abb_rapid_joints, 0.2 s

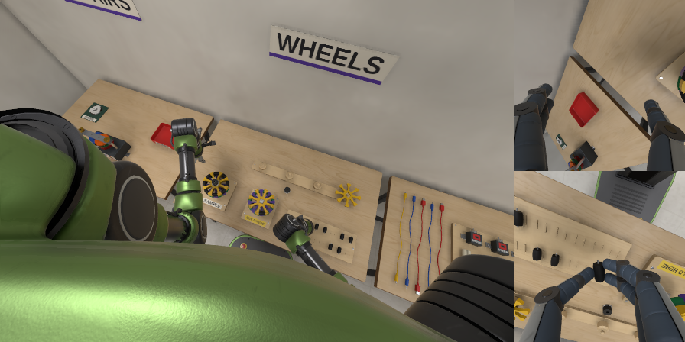R joints -51 -23 100 -39 -97 -55, 262 -124 101, 10 -2 -99, -35 93 -5, 11, tips 0 -15 145, 12 13 147, -12 14 147. L joints 24 0 100 0 -106 0, 489 404 217, 51 23 -83, -75 -34 -56, 126, tips 0 75 145, 12 -74 147, -12 -74 147. Torso joints 832. Base. Camera 89 16 1034, 39 11 -91, 27 -96 0
T_ROB_R: MoveAbsJ [-51.2,-22.9,99.9,-38.7,-96.7,-55.5], vmax, fine, tool0;
T_ROB_R: g_MoveTo 11.3;
T_ROB_R: Set_thumb [0.0,-15.0,145.0];
T_ROB_R: Set_index [11.5,13.3,146.8];
T_ROB_R: Set_middle [-11.5,13.5,146.7];
T_ROB_L: MoveAbsJ [24.2,-0.3,100.4,0.0,-106.0,0.1], vmax, fine, tool0;
T_ROB_L: g_MoveTo 126.1;
T_ROB_L: Set_thumb [0.0,75.2,145.4];
T_ROB_L: Set_index [11.5,-74.1,146.5];
T_ROB_L: Set_middle [-11.5,-74.1,146.5];
Set_torso [832.1];
Set_base [0.0,0.0,0.0];

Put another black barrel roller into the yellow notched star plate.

T_ROB_R: MoveAbsJ [-59.9,-19.0,101.3,-40.0,-96.3,-60.6], vmax, fine, tool0;
T_ROB_R: g_MoveTo 0.0;
T_ROB_R: Set_thumb [0.0,-7.4,141.9];
T_ROB_R: Set_index [11.5,6.9,144.3];
T_ROB_R: Set_middle [-11.5,6.6,144.5];
Set_base [0.0,0.1,0.0];
